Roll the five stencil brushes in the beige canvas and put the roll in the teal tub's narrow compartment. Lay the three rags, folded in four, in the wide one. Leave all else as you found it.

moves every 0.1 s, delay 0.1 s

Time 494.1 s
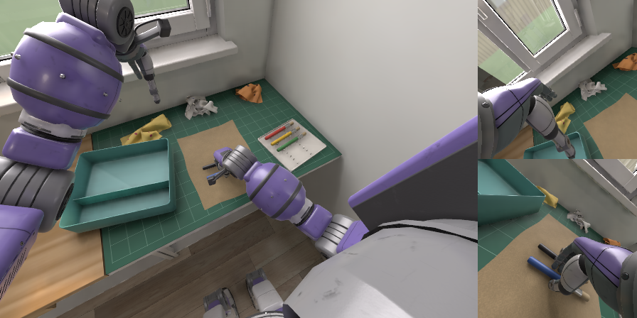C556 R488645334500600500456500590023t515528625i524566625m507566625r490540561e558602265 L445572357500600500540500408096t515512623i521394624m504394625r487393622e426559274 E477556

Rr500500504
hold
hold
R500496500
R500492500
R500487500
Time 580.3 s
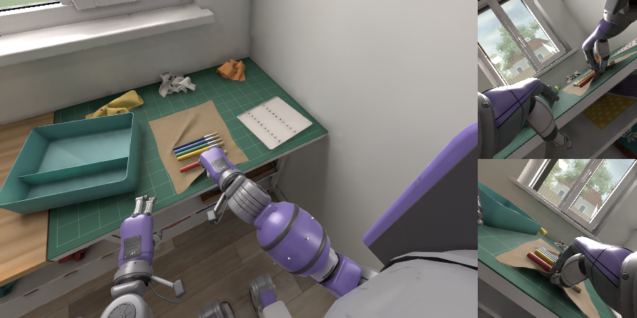C557 R476618326471585544454447572000t515538626i524553626m507551627r490540566e561602244 L444621289484579559520561424079t515500625i523406626m506406625r490460566e397575201 E477556

Rt501517494i498492497m498490495r500500499
Rt503530487i496487495m498484491r500500497
Rt505538480i494484492m498480487
Rr500500497
Rt505536481r500500497
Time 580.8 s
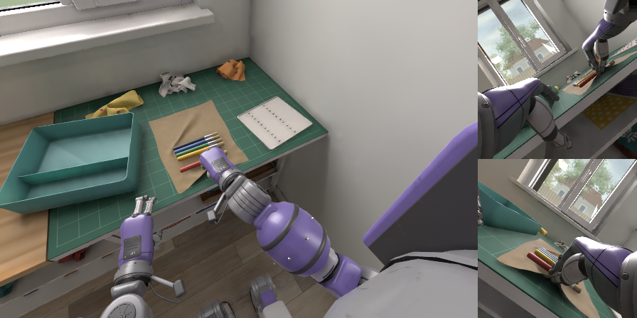C557 R476618326471585544454447572000t514542625i525547625m506550627r490541564e561602244 L444621289484579559520561424079t515500625i523406626m506406625r490460566e397575201 E477556

Rm498480488
Rr500500497
hold
Rr500501497
R500500499r500501497
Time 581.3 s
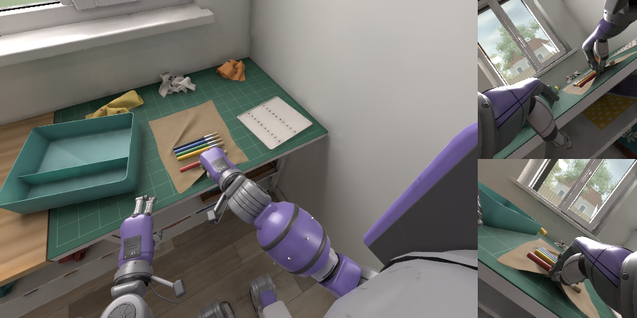C557 R476618326471585544454447572000t515543625i525547624m506550627r490541559e561602244 L444621289484579559520561424079t515500625i523406626m506406625r490460566e397575201 E477556

R501500498
R501500497r500501498
R502500495
R503500494r500501499
R503500494
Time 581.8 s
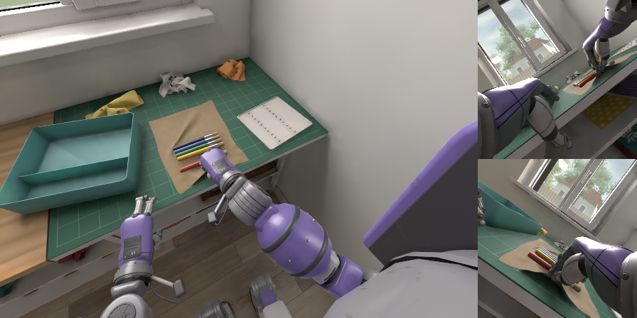C557 R477618325471585544454447572000t515543625i525547624m506550627r490542556e562602242 L444621289484579559520561424079t515500625i523406626m506406625r490460566e397575201 E477556

R504501494
R503501494
R503500494
R503500494
R503500494
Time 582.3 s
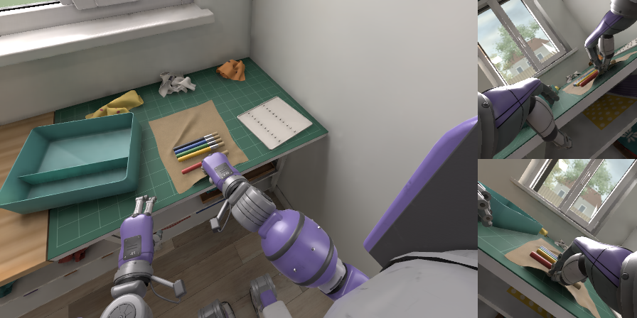C557 R478618322471585544454447572000t515543625i525547624m506550627r490543555e564601239 L444621289484579559520561424079t515500625i523406626m506406625r490460566e397575201 E477556

R503500494
R503500494
R503500493
R504500493
R503500494
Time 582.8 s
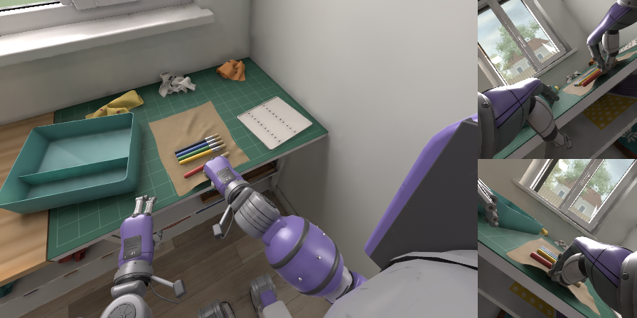C557 R480618318471585544454447572000t515543625i525547624m506550627r490543555e565600235 L444621289484579559520561424079t515500625i523406626m506406625r490460566e397575201 E477556

R503500494
R503500494
R503500494
R504500494
R503500494
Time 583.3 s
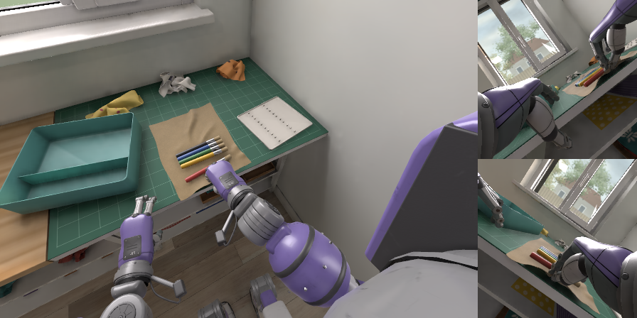C557 R482618315471585544454447572000t515543625i525547624m506550627r490543555e567599232 L444621289484579559520561424079t515500625i523406626m506406625r490460566e397575201 E477556

R502500495
R501500497
hold
hold
hold
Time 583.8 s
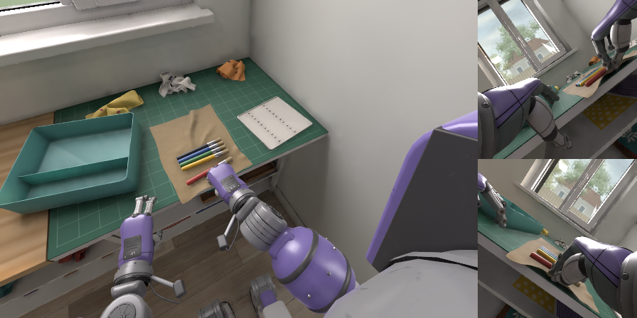C557 R483618313471585544454447572000t515543625i525547624m506550627r490543555e568599230 L444621289484579559520561424079t515500625i523406626m506406625r490460566e397575201 E477556

L503500501501501500500t500499500i500501500m500503500
L506500503501502500500t500494500i500506500m500508500
L510501504501503500500t500490500i500510500m500512500
L512501505502503500500t500490500i500510500m500512500
L514501506503503500500t500491500i500509500m500505500
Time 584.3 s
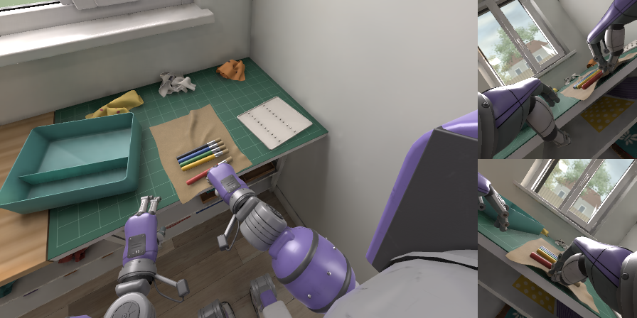C557 R483618313471585544454447572000t515543625i525547624m506550627r490543555e568599230 L447621290486578561518562424064t515493625i523414626m506415626r490460566e398576202 E477556

L514500506502503501500t500498500i500503500m500503500
L514501506502503501500t500498500i500503500
L514500506502503500500t500498500
L515501505503504500500e505506508
L514501505502504501500t500497499i500502499m500503499r500500499
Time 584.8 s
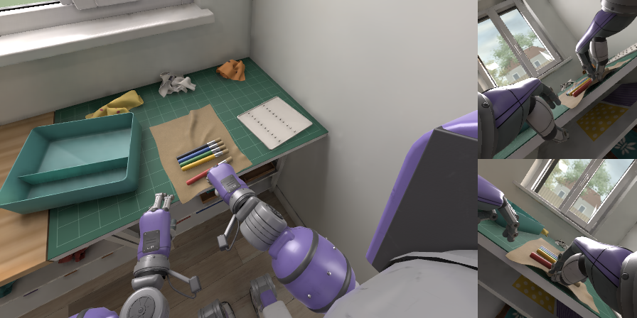C557 R483618313471585544454447572000t515543625i525547624m506550627r490543555e568599230 L455621293488575565514566426052t515487625i523420626m506420626r490460566e401580204 E477556

L513500507502503501500t500499500i500500499m500501500r500501500
L511500507502503500500
L509500508502503500500m500499500
L507500508501503500500
L507500509501503500500r500499500
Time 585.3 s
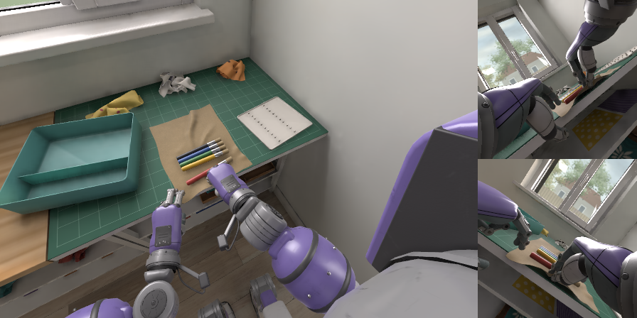C557 R483618313471585544454447572000t515543625i525547624m506550627r490543555e567599230 L461622297491573568509569428050t515486625i523421625m506421625r490460566e404583208 E477556

L507500509501503500500
L507500510501503500500
L507500510501503500500
L506500509501503500500
L506500509501502500500
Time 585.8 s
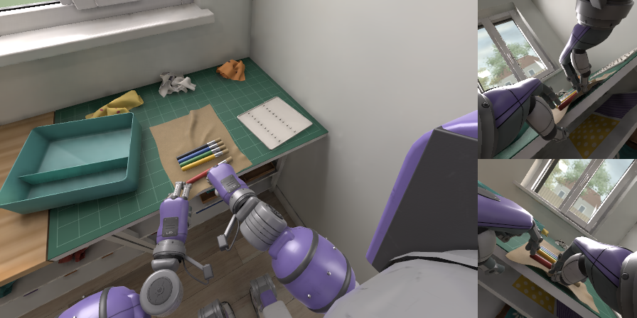C557 R483618313471585544454447572000t515543625i525547624m506550627r490543555e568599230 L464622302495571570505570429050t515486625i523421625m506421625r490459566e406585212 E477556

L504499509
L503498509500501500500
L501498509e499499509
L500498509
L500497506
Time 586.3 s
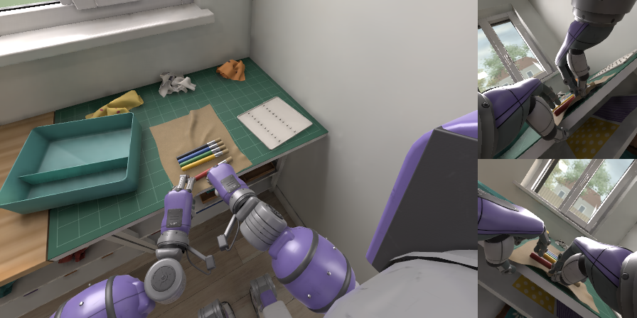C557 R483618313471585544454447572000t515543625i525547624m506550627r490543555e568599230 L466621307496571570503570429050t515486625i523421625m506421625r490459566e407585215 E477556

L500494503
L500492501
L499492501
L500492501
L499493502
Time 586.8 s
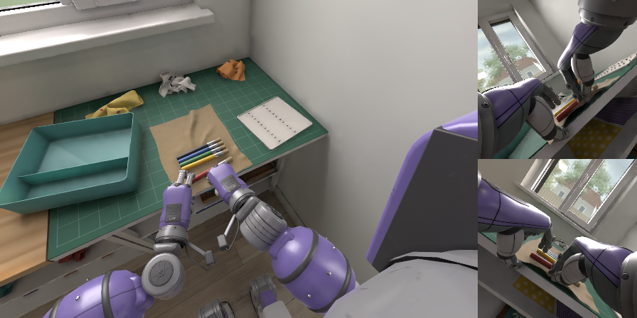C557 R483618313471585544454447572000t515543625i525547624m506550627r490543555e568599230 L466618308496571570503570429050t515486625i523421625m506421625r490459566e406585217 E477556

L499494503
L499495503
L500496503t500499499
L499498503
hold
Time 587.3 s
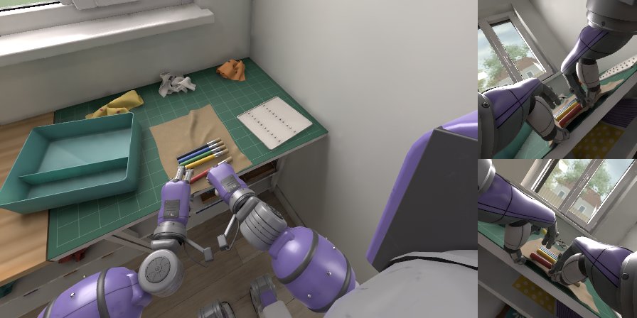C557 R483618313471585544454447572000t515543625i525547624m506550627r490543555e568599230 L466615309496571570503570429052t515488625i523421625m506421625r490459566e405584217 E477556

hold
Lt499495500
Lt499494500
L500500500t499497500i500502500m500502500
Lt499498500i500504500m500505500
L500501499i500504500
L500502498t499499500i500504500m500505500
L500503497i500504500m500505500
L500503497i500504500
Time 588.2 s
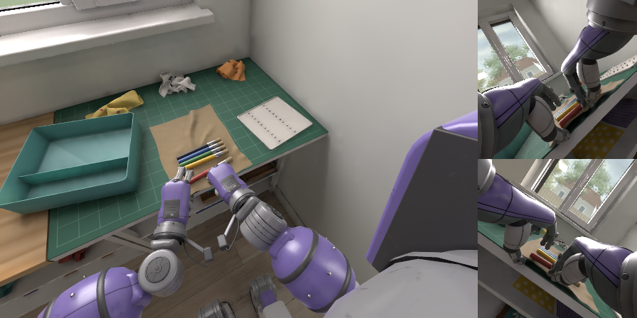C557 R483618313471585544454447572000t515543625i525547624m506550627r490543555e568599230 L466615309496571570503570429047t515488624i523425625m506426625r490459566e405584217 E477556

L500503498i500504500m500505500
L501502498i500503500m500505500
L501502498i500503500
L501502497i500503500m500505500
L500502497i500503500m500505500
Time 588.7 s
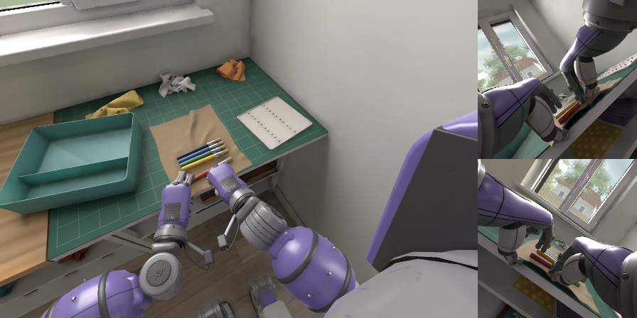C557 R483618313471585544454447572000t515543625i525547624m506550627r490543555e568599230 L466616308496571570503570429041t515488624i523430625m506434625r490459566e406585216 E477556

L500502497i500503500m500505500
L500502498i500503500m500505500
L500503498i500503500m500505500
L500503498i500503500m500505500
L501502497i500503500m500505500
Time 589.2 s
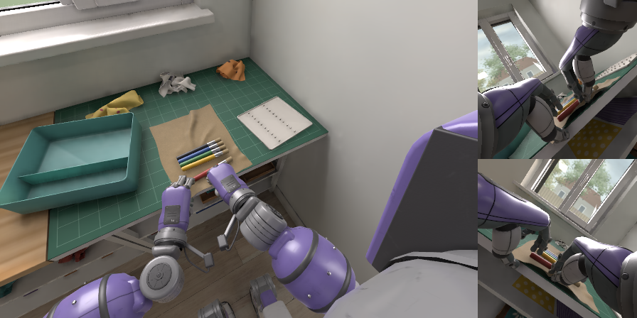C557 R483618313471585544454447572000t515543625i525547624m506550627r490543555e568599230 L466618307496571570503570429035t515488624i523435625m506441625r490459566e406585215 E477556

L501502498i500503500m500505500
L500501499i500504500m500505500
Lm500505500
Li500504500m500505500
Li500504500m500501500
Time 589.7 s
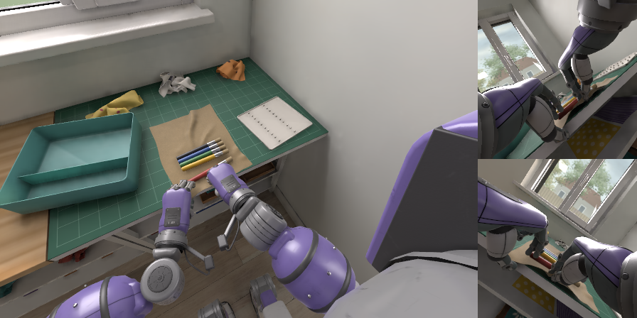C557 R483618313471585544454447572000t515543625i525547624m506550627r490543555e568599230 L466618306496571570503570429028t515488624i523440625m506449625r490459566e406585215 E477556

Li500504500
Li500504500
Li500504500m500499500
Li500504500
Lt501489500i500501500m500501499
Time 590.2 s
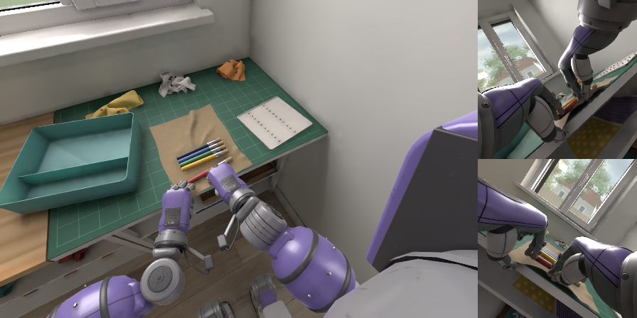C557 R483618313471585544454447572000t515543625i525547624m506550627r490543555e568599230 L466618306496571570503570429025t515488624i523446625m506450625r490459566e406585215 E477556

Lt501478498i499505498m499506497r500500498
Lt500490500i500504500m500504500r500501500
Lt500493500
Lt500496501i501503500r500500501
Lt500494500
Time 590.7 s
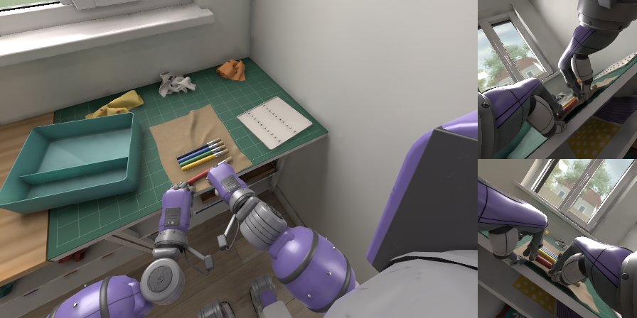C557 R483618313471585544454447572000t515543625i525547624m506550627r490543555e568599230 L466618306496571570503570429006t515473624i524451625m506454625r490460566e406585215 E477556

Lt500493500
Lt500491498i499503499m500503499
Lt500490497i498504498m500503498r500500498
Li499503499r500500497
Lt500491498
